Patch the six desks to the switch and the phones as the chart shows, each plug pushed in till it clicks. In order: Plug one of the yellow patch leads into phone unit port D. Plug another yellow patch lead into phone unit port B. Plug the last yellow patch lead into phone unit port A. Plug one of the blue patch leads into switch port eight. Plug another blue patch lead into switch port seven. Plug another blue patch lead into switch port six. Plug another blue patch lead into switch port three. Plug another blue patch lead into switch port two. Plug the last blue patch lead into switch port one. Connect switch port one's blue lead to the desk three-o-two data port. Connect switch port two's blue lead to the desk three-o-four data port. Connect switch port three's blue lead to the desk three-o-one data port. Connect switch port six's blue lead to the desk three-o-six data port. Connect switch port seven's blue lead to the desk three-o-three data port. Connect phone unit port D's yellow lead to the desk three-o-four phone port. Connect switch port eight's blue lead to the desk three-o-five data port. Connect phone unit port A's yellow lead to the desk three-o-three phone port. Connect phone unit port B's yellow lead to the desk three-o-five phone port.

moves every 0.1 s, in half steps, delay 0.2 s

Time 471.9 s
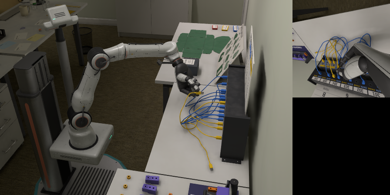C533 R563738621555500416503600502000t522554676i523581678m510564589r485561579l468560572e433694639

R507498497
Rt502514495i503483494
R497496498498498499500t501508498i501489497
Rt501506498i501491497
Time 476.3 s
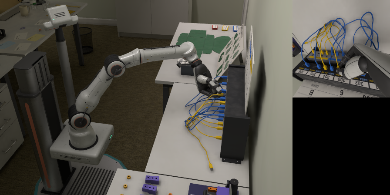C533 R588738617561504421503600508000t522554676i523581678m510564589r485561579l469560572e453706640

R506498494
R506498494
hold
hold
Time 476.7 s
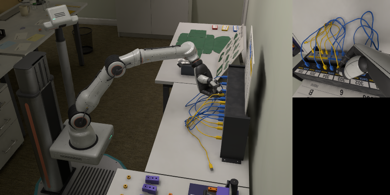C533 R589738617561505421503600508000t522554676i523581678m510564589r485561579l469560572e454707640

hold
R506496494
R509496494
R510496492
R510496492
hold
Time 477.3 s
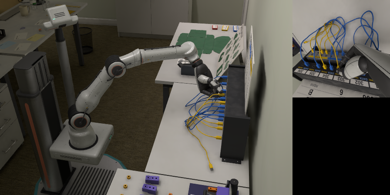C533 R589738617561505421503600508000t522554676i523581678m510564589r485561579l469560571e454707640

hold
hold
R508498491
R511498490
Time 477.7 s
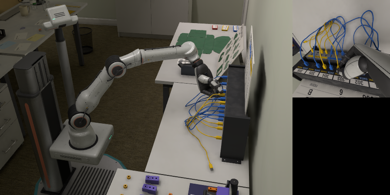C533 R590738617562505421502600508000t522554676i523581678m510564589r485561579l469560571e455708640

hold
hold
R507496493
R505498492
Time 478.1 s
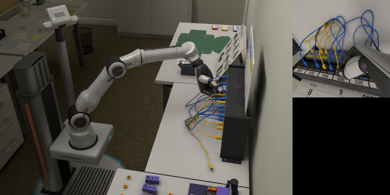C533 R590738617562505422502600508000t522554676i523581678m510564589r485561579l469560571e455708640

R505500492
R505504492
hold
hold
R507498493
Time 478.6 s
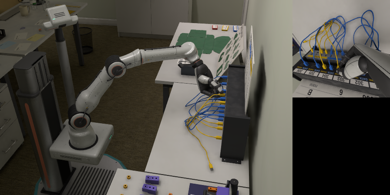C533 R590738616562505422503600508000t522554676i523581678m510564589r485561579l469560571e454707640

R507494493
R506492494
R504490493
R505490492
hold
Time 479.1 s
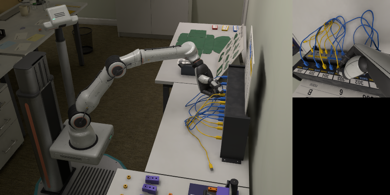C533 R590738617562505421502600508000t522554676i523581678m510564589r485561579l469560571e455708640

hold
R507496493
R510498492
R510500492
R508498491
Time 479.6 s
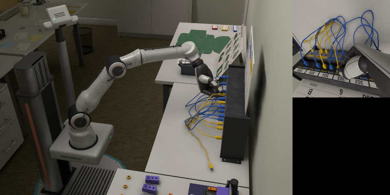C533 R590738617562505421502600508000t522554676i523581678m510564589r485561579l469560571e455708640

hold
hold
R505498492
R503498492
Rt501513496i502486495m499500503r500499502l501498503
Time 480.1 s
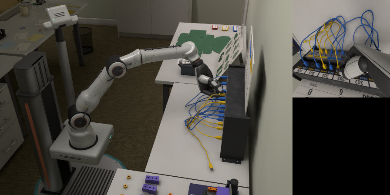C533 R590738617562505422502600508000t522554676i524581678m510564589r485561579l469560571e455708640

Rt500502498i500497498m499498509r500498506l501497508
Rt500494500i499505500m500496512r501495510l501496512
Rt499493500i498506500m500498511r500497511l500498511
Rt499492501i498505500m500500509l500500508
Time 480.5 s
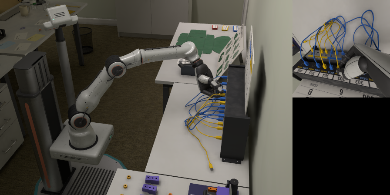C533 R590738616562505422503600508000t522553676i523582678m509563595r486559584l470557575e454707640

Rt500497501i499503500m499502507r500500503l499501506
Ri500501500m499501506r500500502
R503506495497510501500i500499500m500501505l499501504
R494506494492512502500m500501503
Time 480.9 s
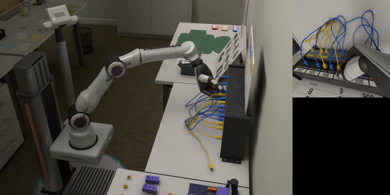C533 R590737616563505422503600509008t521545677i522588678m509561605r486557593l470555584e454707640

R486508496489512502500t500505500i500497500m500501500l499501501
R481508497486512503500t500507500i500495500m500500498l500500499
R476506497486510503500i501495500m500500498l500500498
R482502498t500506500i501494500
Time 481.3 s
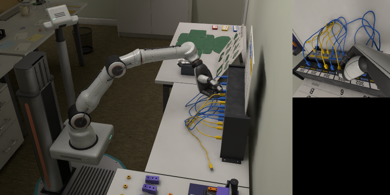C533 R588738616560502420502600504005t521548677i522586678m509562607r486557594l469556587e454707640

Rt500506499i501494500
Rt500506499i500494500
Rt500501500
Rt500509497i501491497m500500498r500500499l501500498
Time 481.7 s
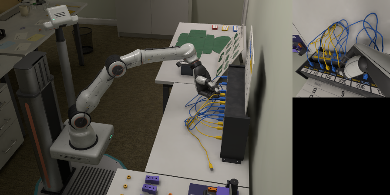C533 R586738616557499418501600499000t521555677i523580679m509562606r486557594l470556585e454708642

Rt502518494i503484494m500499495r500500496l501500496
Rt502524491i504478491r500500496
Rt502523492m500500495r500500496l501501496
Rm500500495r500500496l501501496
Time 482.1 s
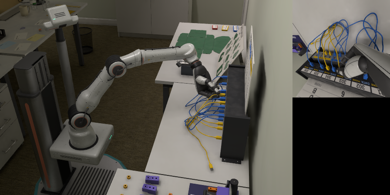C533 R586738616557499418500600499000t521556677i523578679m509561603r486557591l470556582e454708642

R499496502r500500496
R502496504m500500496r500501496l500501497
R506496502m500500496r500501496l500501497
R509496496
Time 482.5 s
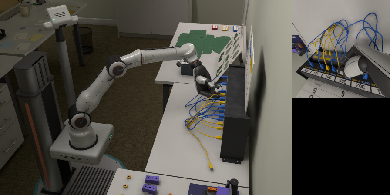C533 R586738616557499418501600499000t521556677i523578678m509561597r486557586l470557578e455708642

R513496494m500500496r499501496l500501497
R517498492
R518498490m500501497r499502497l500501497
R517496492
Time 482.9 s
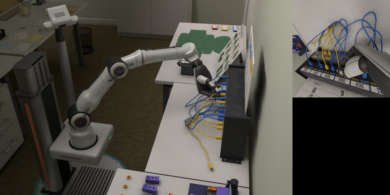C533 R587738616556500417500600500000t522556677i523577678m509562592r486558582l470558574e456709642

R517496492m500502498r500502499l500501499
hold
Rr500502499
hold
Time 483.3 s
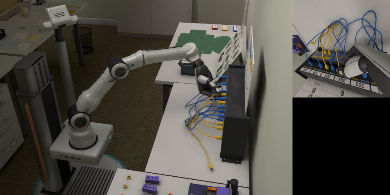C533 R588738616556500417500600500000t524556677i523578679m509564590r486559580l469559572e458711643

R514498492
R509498494
R502498494
R499498494t499518493i503482493m500499501r500500501l501499501
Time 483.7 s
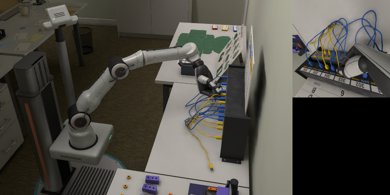C533 R588738616556500417500600500000t524556677i523578679m509564590r486561579l469560572e458711643

Rt498507497i501492497m500497505r500500505l501499502
R500496496t498495499i499504499m500500509r500497511l502495507
Rt498492500i499507500m500499512r500498507l501498507
Rt498491500i499507499m500500509r500499504l500499505
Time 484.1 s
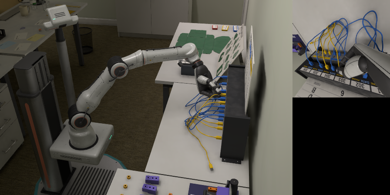C533 R588738616557499418500600499000t524556677i523579679m509562593r486560583l469559574e457710642

Ri499505500m500498506r500500503l500499502
Rt499498500i499502500m500500504l500500502
Ri500500501r500500503l500500502
Rt500501500m499501502r500500503l501500503
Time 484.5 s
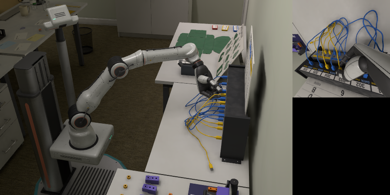C533 R588738616557499418500600499005t522547676i522586678m509561604r486558590l470555581e457710642

Ri500499500m499501502r500499502l501500503
hold
Rr500499501l500500501
hold
R490498508
R481498523t500499500i500501500
R460498541t500493500i499507500m500500499
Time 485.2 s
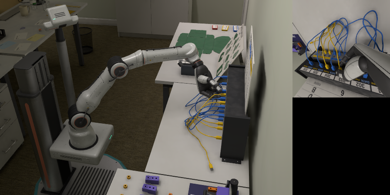C533 R588738616557499418500600499005t521548676i522585678m508562606r486557594l470555585e456710642

R438498553503502499500t500488500i499512500
R424494542509508496500t500487500i499514500
R418494514517518492500
R419494489524524489500
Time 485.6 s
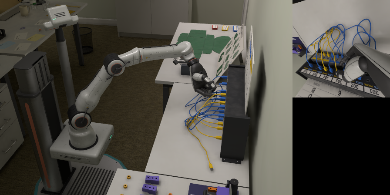C533 R580738624557499418501600500014t521542676i522591678m509563606r486557594l470555585e450705644

R421494478526526488500
R423492472528526489500
R427492473528526489500
R427492473526526488500
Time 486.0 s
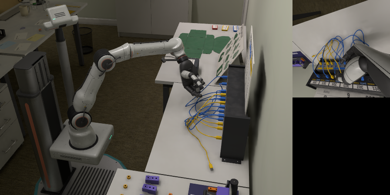C533 R562738624545508411510599514027t521533676i522600678m509562606r486557594l470555585e439697641

R428494471526528488500
R432494469526528488500
R443494466526526488500
R452496460526524488500
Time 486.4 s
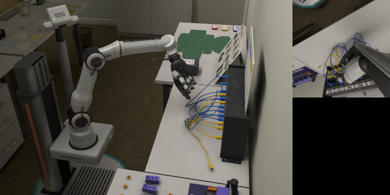C533 R546737618529523407523593530027t521533676i522600678m509562606r486557594l470555585e427692634

R460500455526526488500
R472502451526526488500
R484504447526524488500
R491506442525524490500
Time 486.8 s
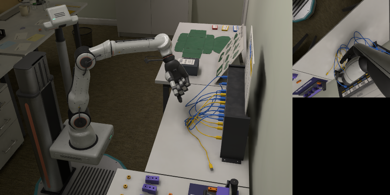C533 R534738610515539409538583542027t521533676i522600678m509562606r486557594l470555585e417689629

R496508438526524488500
R500506436525524487500
R497506437525524487500
R497508437525524487500
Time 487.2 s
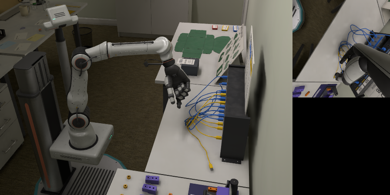C533 R531741598502556417553570549027t521533676i522600678m509562606r486557594l470555585e414688626

R497508437525524487500
R497508437525522487500
R497508437525522487500
R497508437525524487500
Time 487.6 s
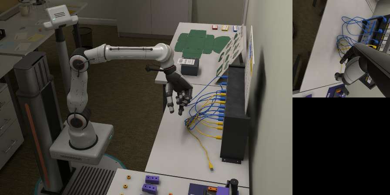C533 R531743585494571430568555549027t521533676i522600678m509562606r486557594l470555585e414688623

R497510437525524487500
R496510436525524487500
R496510436525524487500
R496510436523524486500
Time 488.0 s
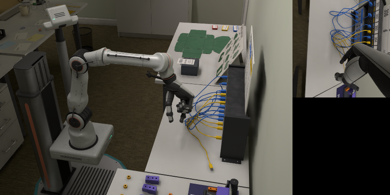C533 R530746573490584447581539545027t521533676i522600678m509562606r486557594l470555585e416688619

R495510437522524488500
R494510435525524487500
R497512434525524487500
R510518433524524489500
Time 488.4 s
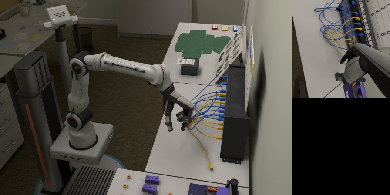C533 R530750560489593466591523535027t521533676i522600678m509562606r486557594l470555585e418689615

R530526431522524488500
R550534432521522490500
R569540440515516491500
R582544445513512491500
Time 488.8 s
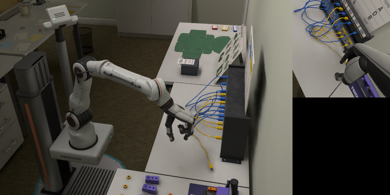C533 R533754546494599486597509521027t521533676i522600678m509562606r486557594l470555585e424692606

R585542452510512492500
R586542455509512494500
R587542456508510491500
R574536462507508493500
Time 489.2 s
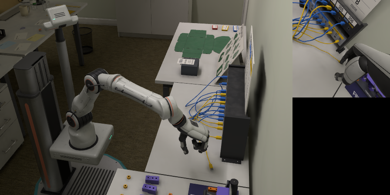C533 R549763534497600498599503510027t521533676i522600678m509562606r486557594l470555585e439703592

R555526473504506493500
R536514485502504494500
hold
hold
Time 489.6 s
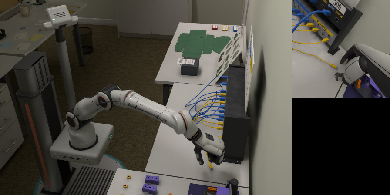C533 R565771526501600505600499504027t521533676i522600678m509562606r486557594l470555585e452718581

hold
hold
hold
hold
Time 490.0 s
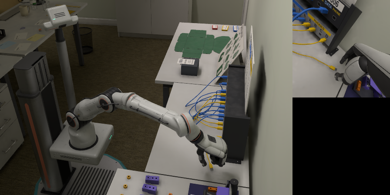C533 R567772525502600505600497503027t521533676i522600678m509562606r486557594l470555585e453720581

R501496503
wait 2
R499498502t500501500i500499500
R501506503t500506500i500494500
R500514504500498500500t500507500i500492500
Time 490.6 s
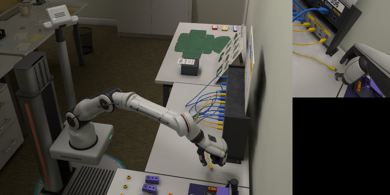C533 R567772525503600505600497503027t521533676i522600678m509562606r486557594l470555585e453720581

R500518504i500495499m500500499r500500499l500500499
R500518504500496500500t500500501i499498500m501500500r499500500l501500500
R501518506500496500500t500503500i500495500m501500500
R501518506t500504500i500497500m500500501
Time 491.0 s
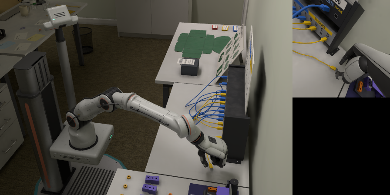C533 R568774526502600505600498504017t521539676i522594678m509562605r486557594l470555585e453720581

R499514509500498500500i500496499m499500500
R497510512t501511497i501490497m499500496r500501497l500501497
R496506517t500501500i500499500m500500499r501500500l500500499
R498504518t501506499i501494499m500500498r500500498l500500498
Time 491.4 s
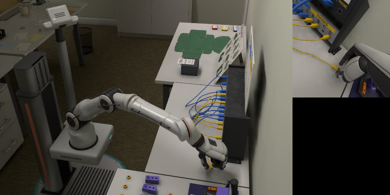C533 R568779527502600505600498506012t521543676i522590678m509562606r485557594l470555585e454720581

R499506513t501511497i502490497m500500496r500500496l500500496
R498506506t500499500i499500500m500500502r500500501l500500501
R498504503t499493502i498508502m500500503
Rt499491503i498509503m500500503r500500503l500500502
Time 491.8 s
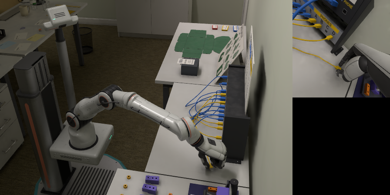C533 R568780530502600505600498507000t522551675i523582676m509562602r486557591l470556582e453718583

Rt499495501m500500501r500500501l501500502
Rt500495501i500501500l501500501
Rt500502501i501496500
Rt500504501i501493500
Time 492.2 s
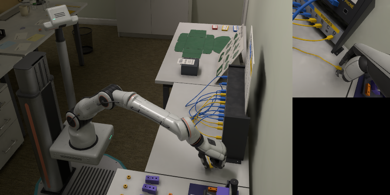C533 R568781530502600505600498507009t521545676i522590679m509562605r486557593l470556584e453717583

Rt500505500
Rt500507499i500493499
Rt500507499i501493499
Rt499503500i500496500
